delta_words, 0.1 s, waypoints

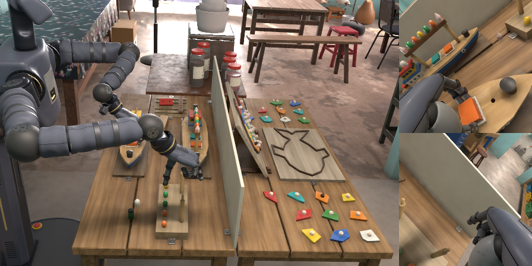R -7 720 1011, 0 100 0, 96 0 29, 65, tips 15 -7 124, 15 103 125, 6 44 74, -10 40 66, -22 39 60. L -223 833 1418, 1 100 -2, -100 1 -4, 37, tips 15 -22 124, 23 -74 125, 6 -74 125, -10 -43 56, -22 -41 51. Camera 914, 3 48 88, 100 -6 0

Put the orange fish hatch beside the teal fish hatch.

R down 3 away 1 tipaway 0 close 16t500512500i500487501m500500501r500500500l500500500 L left 1 tipaway 0 open 1t500502500i500498500m500498500r500500500l501501501
